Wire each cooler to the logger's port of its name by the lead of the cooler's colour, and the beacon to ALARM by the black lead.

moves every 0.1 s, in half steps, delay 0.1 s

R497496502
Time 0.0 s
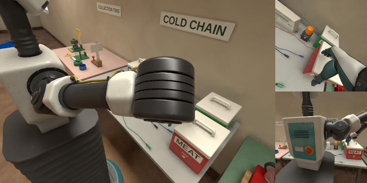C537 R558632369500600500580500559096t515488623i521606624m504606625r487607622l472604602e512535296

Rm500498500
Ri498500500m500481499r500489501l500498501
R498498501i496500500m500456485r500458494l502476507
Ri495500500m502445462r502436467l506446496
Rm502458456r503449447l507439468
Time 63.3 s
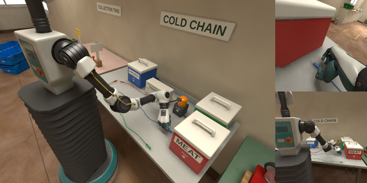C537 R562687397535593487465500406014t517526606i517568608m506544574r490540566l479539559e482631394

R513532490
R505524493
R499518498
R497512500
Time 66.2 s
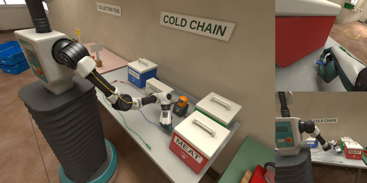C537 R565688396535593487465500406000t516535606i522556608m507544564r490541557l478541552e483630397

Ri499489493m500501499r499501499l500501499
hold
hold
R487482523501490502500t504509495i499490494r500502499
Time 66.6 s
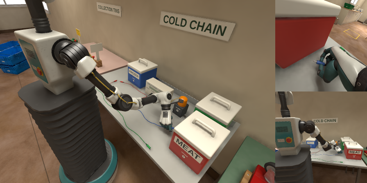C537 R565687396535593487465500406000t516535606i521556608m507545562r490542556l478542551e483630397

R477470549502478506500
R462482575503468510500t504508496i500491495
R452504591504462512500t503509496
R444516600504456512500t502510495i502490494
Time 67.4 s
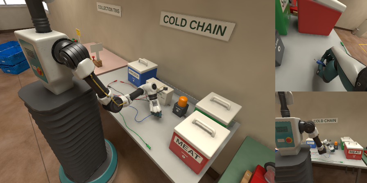C537 R547687429524597506514503401001t519535605i518557608m507545562r490543555l478542551e469639403

R428486587505460506500
R429482578505462506500
R435482566504466505500t501510496
R452484555502474503500
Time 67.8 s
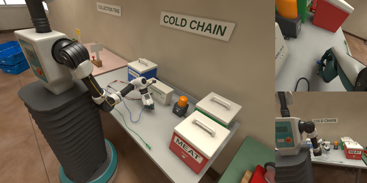C537 R533685447516598515541507409001t519535605i518557608m507545562r490543555l478542551e456644409

R469488545501480502500
R490496533501488502500t502510495
R503502523
R507502515
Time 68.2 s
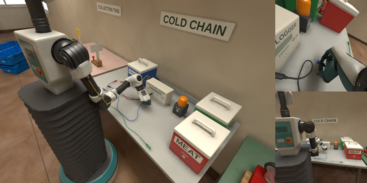C537 R528684456512598517552508415001t518535606i519556608m507545562r490543555l478542551e449644415

R503500508
hold
hold
hold
R507498509502494499500
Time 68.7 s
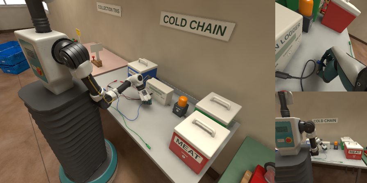C537 R529684458512598518552509415001t518535606i519556608m507545562r490543555l478542551e450644416

R519498518503488498500
R523498523502486496500
R522496521502488496500
R520496520503488495500
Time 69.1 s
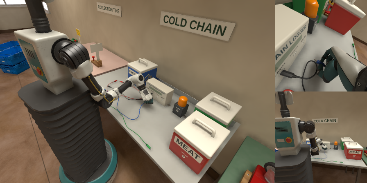C537 R532684461512597520558509419001t518535606i519556608m507545562r490543555l478542551e452643417

R520496520503490495500t500512494i502488493
R516498518503490498500
R515496516503490498500
R514496515502492496500t503509495i496492495
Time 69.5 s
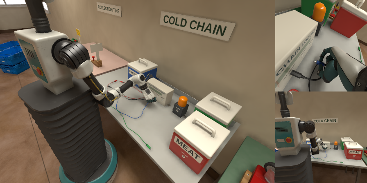C537 R537684465513597523564509424000t516535606i525555608m507545562r490543555l478542551e454642419

R513498513502492496500t504508497i495494497
R511498511503492498500t504508496
R511496511503494498500i498491495
R509496511502494499500
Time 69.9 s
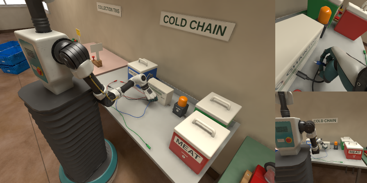C537 R540685468514596525569509428001t516535606i521556608m507545562r490543555l478542551e456642419

R507496509500494497500
R506496508
R505496506502496499500t500508496i502490494
R504496505
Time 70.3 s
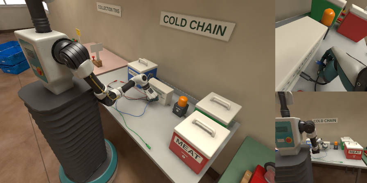C537 R542684470514595526572508431001t516535606i518556608m507545562r490543555l478542551e457641421

R502498503
hold
hold
hold
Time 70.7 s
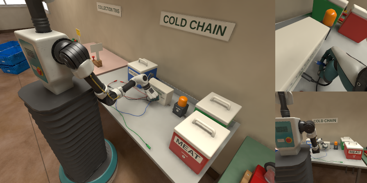C537 R543685471514595527572509432001t515535606i518556608m507545562r490543555l478542551e458641421

R497494500500506500500
R498494501498514501500t500508496i502490493
R498494501497518502500
R498494501497516502500
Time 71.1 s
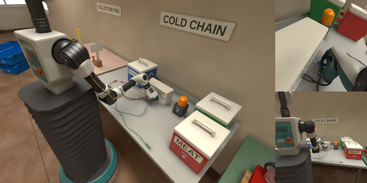C537 R543684471515596525568509427001t514535606i518556608m507545562r490543555l478542551e458640422

R498494501497514502500
R498496501498512501500
R498496501498508501500
R497496500498506501500
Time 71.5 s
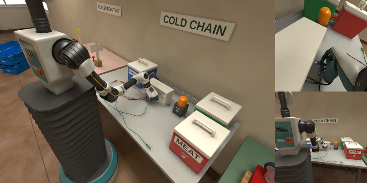C537 R544684471516596522560509421000t513535606i519556608m507545562r490543555l478542551e460638426

hold
hold
hold
hold
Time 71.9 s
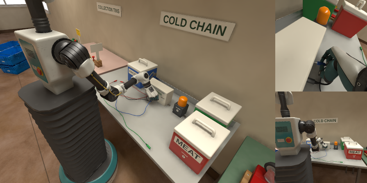C537 R544684471516596522559508420000t513535606i519556608m507545562r490543555l478542551e460638427

hold
hold
R497496500500506500500
R498496501498514501500
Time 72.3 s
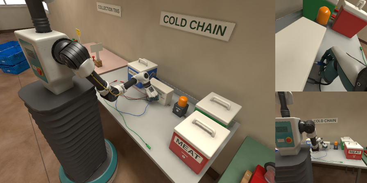C537 R544684471516596521559509419000t513535606i519556608m507545562r490543555l478542551e460638427

R498498501497516502500
R498498501497514502500
R498496501500510503500
R499496498500508503500
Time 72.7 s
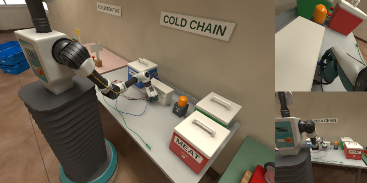C537 R544684471516597518550508414000t513535606i519556608m507545562r490543555l478542551e462635431

R499496498498506501500
R499496498500506500500
R497496500
hold
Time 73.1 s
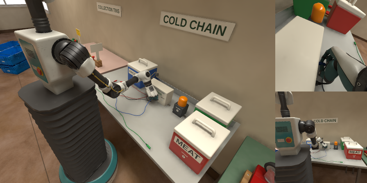C537 R544684471516597518545509411000t513535606i519556608m507545562r490543555l478542551e463634432

hold
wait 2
R480496485
R465496472
R458498466
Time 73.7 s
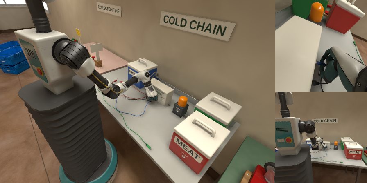C537 R542684469516597518545509411000t513535606i519556608m507545562r490543555l478542551e462635431

R464496470
R467496475498500501500
R470496478
R474496480
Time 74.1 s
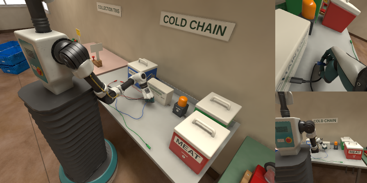C537 R534684463515597517545508411000t513535606i519556608m507545562r490543555l478542551e456640424

R475498481t506509496i502491495
R479498483
R482498486
R487496490
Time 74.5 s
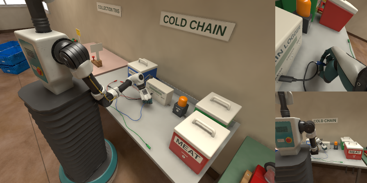C537 R530684459515597517545508411001t515535606i520556608m507545562r490543555l478542551e452643420

R491496495
R493496498
hold
hold
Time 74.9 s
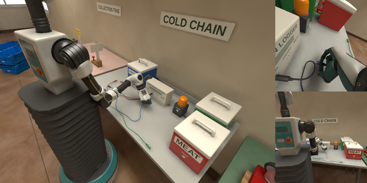C537 R528684458515597517545509411001t516535606i520556608m507545562r490543555l478542551e451643418

hold
R500486500502498503500
R500476500506494508500
R499470498507492509500
R500474500507492509500
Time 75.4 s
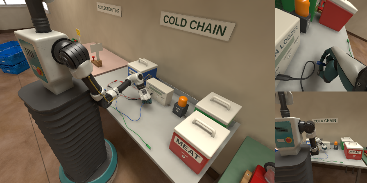C537 R529682458512597519547512412001t516535606i520556608m507545562r490543555l478542551e452643417

R514482512505494506500
R528490526
R534494534
R534496534
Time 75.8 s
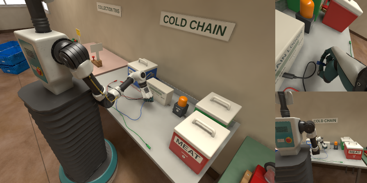C537 R531678461507597523550517415001t516535606i520556608m507545562r490543555l478542551e456642418

R531500529
R524506521
R515512513
R508516507
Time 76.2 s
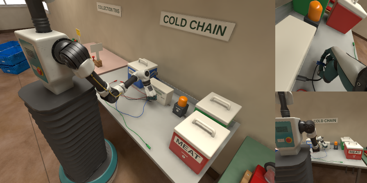C537 R539679467507597523550517415001t516535606i520556608m507545562r490543555l478542551e462638425

R501516502
R498514501
R497508500
R497504500
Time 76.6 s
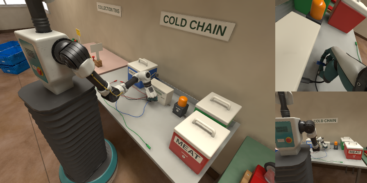C537 R540683468507597523550517415001t516535606i520556608m507545562r490543555l478542551e462637426

hold
hold
hold
R502496506
R507494509
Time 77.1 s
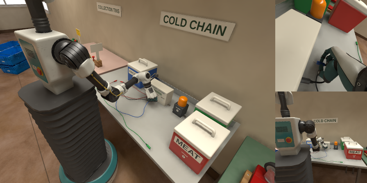C537 R540684468507597523550517415001t516535606i520556608m507545562r490543555l478542551e462637426

R509494511
R507496509
R506496508
R505496506500498500500
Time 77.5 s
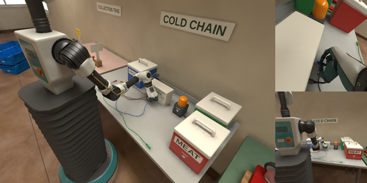C537 R542684470507597523550517415001t516535606i520556608m507545562r490543555l478542551e464636428

R504496505
R505496506500500500500
R505496506
R504496505
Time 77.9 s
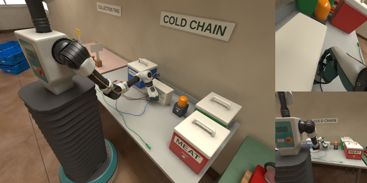C537 R544684471507597523550517415001t516535606i520556608m507545562r490543555l478542551e465635430

R502496503
R504496505
hold
Rt503511495i501489494
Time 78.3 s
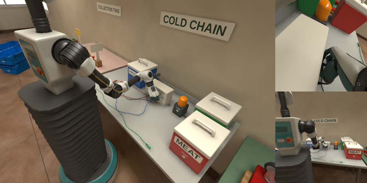C537 R545684472506597523550517415001t516535606i520556608m507545562r490543555l478542551e466634431

Rt503513493i501487492
Rt503515492i499486491
Rt503516491i497484489
Rt505518490i502482488
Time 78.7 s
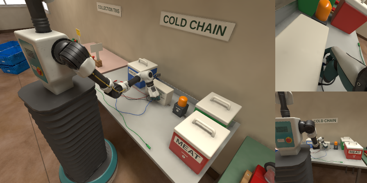C537 R545684472507597523550517415000t515535606i521556608m507545562r490543555l478542551e466633431

Rt505519489i502482487
hold
Rt505514492i503485490
R495496497t504511494i502488492
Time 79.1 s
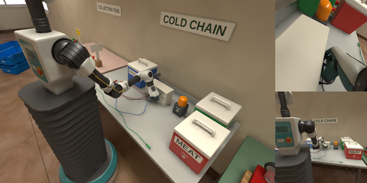C537 R545684472507597523550517415000t515536606i519556608m507545562r490543555l478542551e466633431

R487496490t504513493i502486491
R485496487t504512494i502487492
R486498488t503509496i501491495
R485496491
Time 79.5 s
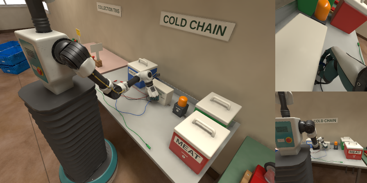C537 R543684471507597523550517415000t515535606i520556608m507545562r490543555l478542551e465635429

R483494488
R482492486
R484494490
R491496495
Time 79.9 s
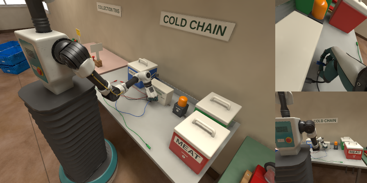C537 R540684469507597523550517415001t516535606i521556608m507545562r490543555l478542551e463637427

R496496498
hold
hold
R504496505498502501500
R510496510
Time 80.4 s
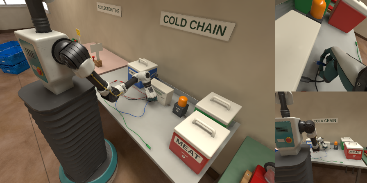C537 R539684468507597523550517415001t516535606i521556608m507545562r490543555l478542551e462638426

R511494511500502503500
R509496508
R506496508
R505496506
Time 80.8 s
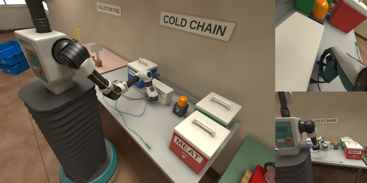C537 R542683470505597523549517414001t516535606i521556608m507545562r490543555l478542551e465635429

R505496506
R504496505
R504496505
R504496505
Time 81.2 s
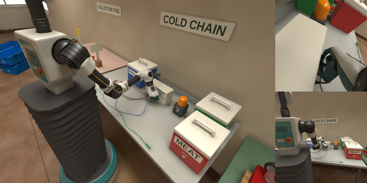C537 R544684471505597523549517414001t516535606i521556608m507545562r490543555l478542551e466634431

R504496505
R502496506
R501496504t503510495i500489494
Rt503512494i500488492
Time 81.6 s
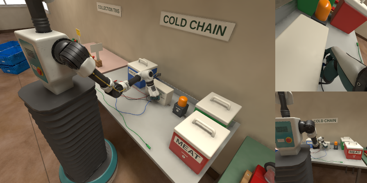C537 R545684472505597522549517414001t516535606i521556608m507545562r490543555l478542551e467633432

Rt504514493i499486491
Rt504515491i498484488
Rt504514492i501486490
Rt504509496i502490494
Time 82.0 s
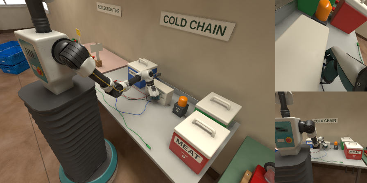C537 R545684472505597523549517414000t515535606i519556608m507545562r490543555l478542551e467633432

Rt504511495i502489493
R500496500t504513494i502487492
Rt504516491i501484489
R501496504498502501500t505519489i503482487
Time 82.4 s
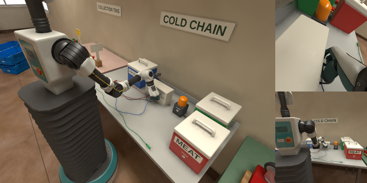C537 R545684472505597523549517414000t516535606i520556608m507545562r490543555l478542551e467633432

R505496506498506501500t505521487i505480485
R509496508500506500500
R510496510500506500500
R513496513
